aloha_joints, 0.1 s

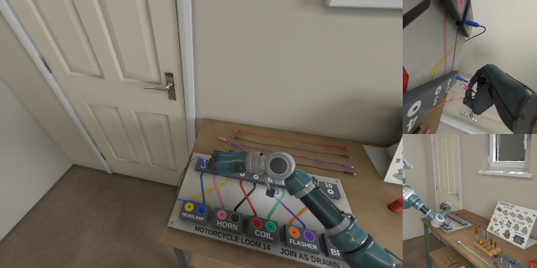R joints 36 35 -47 105 92 -47 -117, 520 65 942, 68 57 -46, -65 76 0, 0, tips 19 34 106, 19 53 109, 7 45 62, -10 43 56, -22 42 51. Torso joints 707. Base. Camera 133 17 1433, 70 18 -69, 24 -97 0
[0.628, 0.604, -0.822, 1.839, 1.600, -0.821, -2.040, 0.00, 0.019, 0.034, 0.106, 0.019, 0.053, 0.109, 0.007, 0.045, 0.062, -0.010, 0.043, 0.056, -0.022, 0.042, 0.051, 0.707, 0.000, 0.000, 0.000]

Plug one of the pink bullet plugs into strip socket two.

[0.629, 0.604, -0.821, 1.840, 1.600, -0.822, -2.039, 0.00, 0.019, 0.039, 0.103, 0.020, 0.047, 0.105, 0.007, 0.045, 0.062, -0.010, 0.043, 0.056, -0.022, 0.041, 0.051, 0.707, 0.000, 0.000, 0.000]
